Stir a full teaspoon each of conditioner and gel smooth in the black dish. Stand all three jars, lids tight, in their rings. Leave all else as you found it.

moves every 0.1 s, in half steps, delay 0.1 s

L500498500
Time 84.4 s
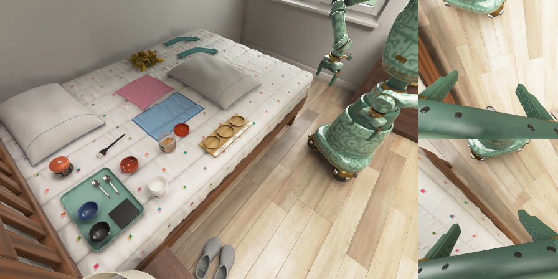C550 R675679525500600499532499405110e685593590 L703703439499600500531500405110e766622414

L494474482500500502500
L485434454499500504500
R502498500 L479408434499500504500
L477400427499500504500
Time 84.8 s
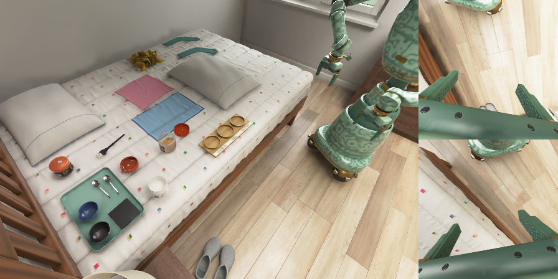C550 R675679525500600499532499405110e685593590 L701694433498600500531500405110e767619410

L476402429497500505500
L476400429497500505500
L476400429499500504500
L476400429499498504500
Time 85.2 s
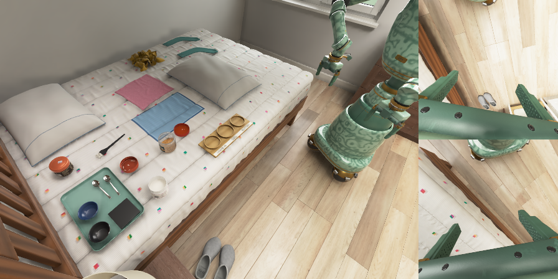C550 R675679525500600499532499405110e685593590 L696673418493600498531500405110e768609400

L474400429499498506500
L476400429497500505500
L477400427497500503500
L476400429499500504500
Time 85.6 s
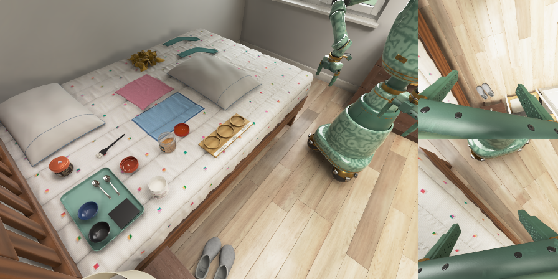C550 R675679525500600499532499405110e685593590 L691651403489599497531500405110e768599393

L476402429499500506500
L478400430497500505500
L478400430497500505500
L476402431497498505500
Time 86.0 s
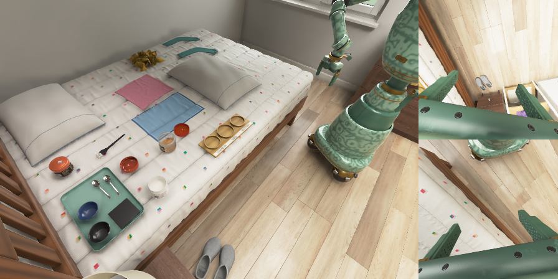C550 R675679525500600499532499405110e685593590 L686630388486599496531500405110e766589390

L482428449
L492466478500500502500
hold
hold
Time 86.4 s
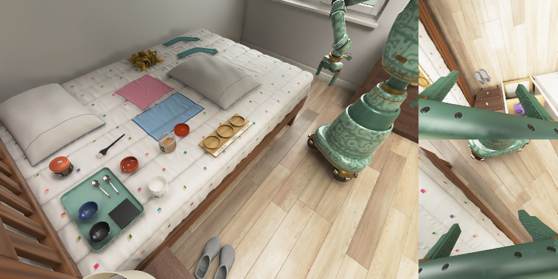C550 R675679525500600499532499405110e685593590 L683618379483598495532501405110e762581389

hold
R500498498
R506498493497500497500
R512496484493502494500
R520492474488502489500e498498498
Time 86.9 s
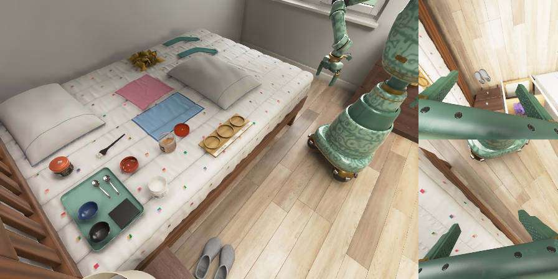C550 R676679524501600498532498405110e685593590 L683618379483598495532500405110e762582389

R527488461483502486500e497496495
R533484450477504483500e498498498
R540476439472506478500e500500498
R542466429469510475500e499500496
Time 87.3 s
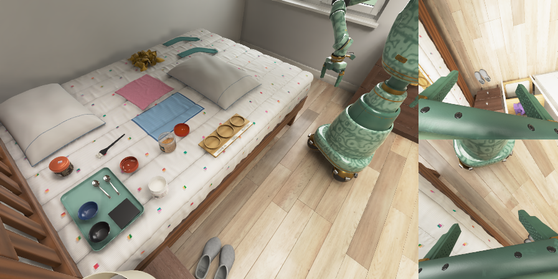C550 R682676515512598484528481406110e685593589 L683618379483598495532500405110e762582389

R544456419465512472500e499500496
R544444411460516469500e499500496
R539430404456520468500e499500496
R532416400452524465500e499502496
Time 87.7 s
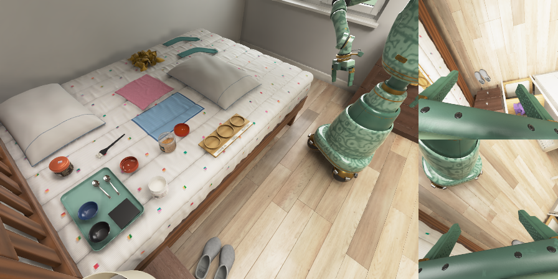C550 R691666498529586457512453413110e685593588 L683618379483598495532500405110e762582389

R520402400453528463500e501502496
R505392403453534463500e501502494
R491388408453540461500e499502494
R475386415456544460500e499502494
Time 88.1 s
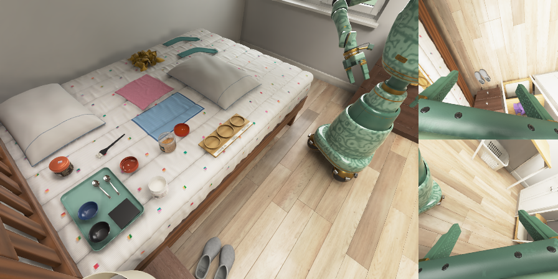C550 R694645477534558426479428434110e684592586 L683618379483598495532500405110e762582389

R457384425458548458500e499504494
R444392439462550459500e501504494
R432406453468552458500e501504494
R422418465474554458500
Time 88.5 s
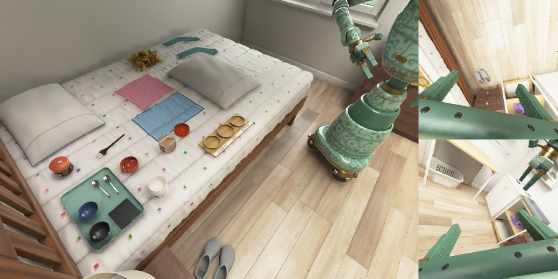C550 R684622462517525405440426470110e684592584 L683618379483598495532500405110e762581389

R417436478481554455500
R416456490487554456500e499504494
R422474500493550458500e499504494
R433492508499546457500e501504494
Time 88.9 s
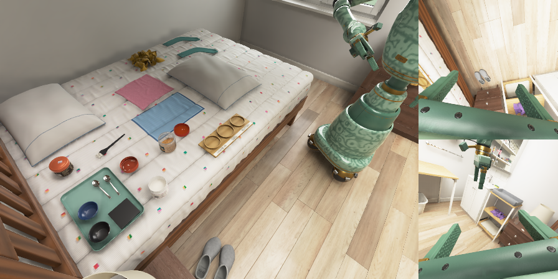C550 R669611458489513401416446502110e684592583 L683618379483598495532500405110e762582389

R442504512505542458500e501502494
R454514515508538461500e500502492
R468522518510532463500e499502494
R478526518512526466500e499502494
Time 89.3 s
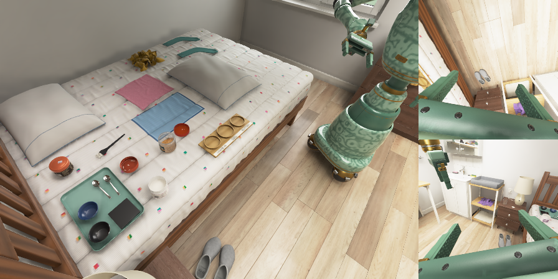C550 R656611460466522409408473528110e683592582 L683618379483598495532500405110e762582389

R486526517513522468500e499500494
R494526517512518472500e499500494
R501522516511514476500e499498496
R503520515511510480500e499498496
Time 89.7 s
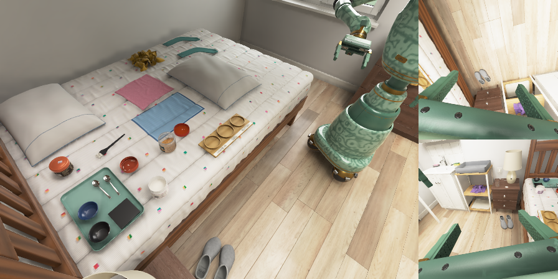C550 R653617463459539418409492542110e683592581 L683618379483598495532500405110e762582389

R504514511509506486500e499498496
R503510507506504491500e501500496
R503506503503504495500e500500498
R502502502
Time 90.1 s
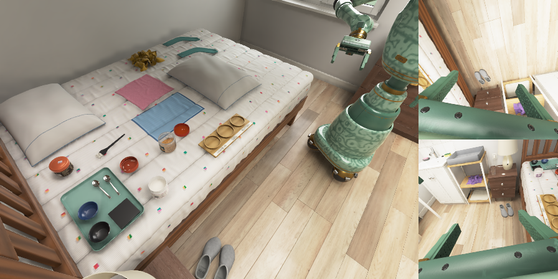C550 R653621466459549423412500547110e683592580 L683618379483598495532500405110e762581389

hold
hold
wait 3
R502496500
hold
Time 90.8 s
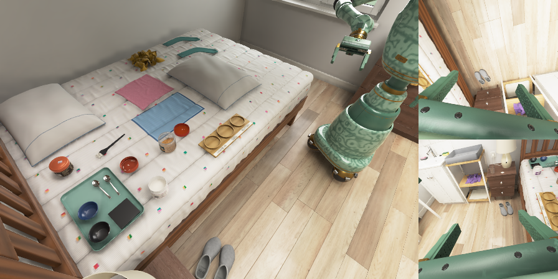C550 R654621466459550424412500547110e683592580 L683618379483598495532500405110e762582389

hold
hold
hold
B501501499
B502502498
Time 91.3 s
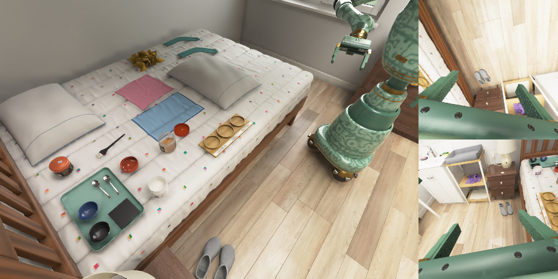C550 R654620466459550424412500547110e683592580 L683618379483598495532500405110e762582389

R500500500 B503504497
B505505496
B506506495
B507507494
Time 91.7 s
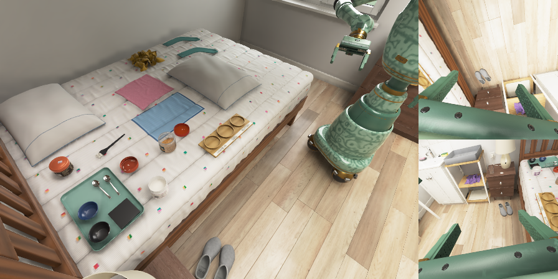C550 R652620465458550424412500548110e683592579 L681618378483598495531500405110e760582388

B508508492
B509509491
B510510491
B512512490
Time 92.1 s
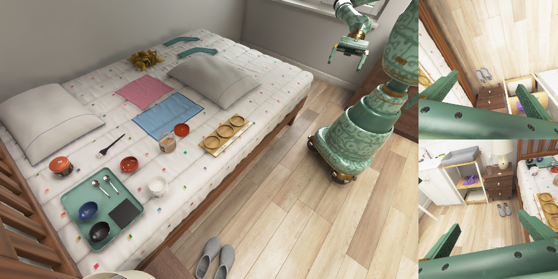C550 R648620464456550425414500550110e682592577 L674618376483598495528500404110e754582383

B513513488
B514514487
B515515487
B515516486
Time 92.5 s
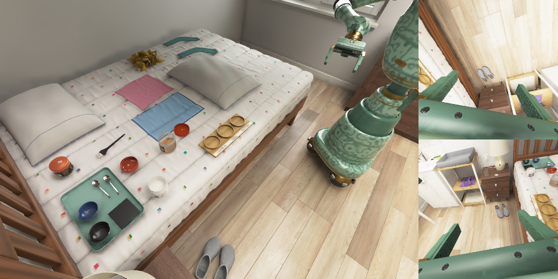C550 R643620462454550427415500553110e681592574 L666618373483598496525500403110e747582379

B516516485
B518518484
B519519483
B520519482
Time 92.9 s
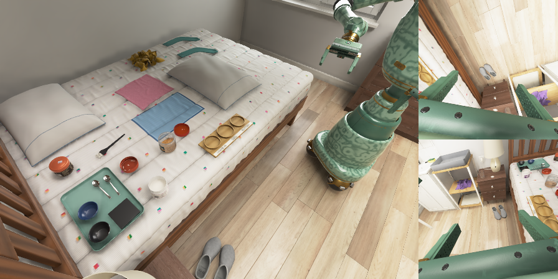C550 R636620459451550429418500557110e679592570 L655618369483598497521500402110e737581372

B520520481
B521521481
B522522480
B523523479
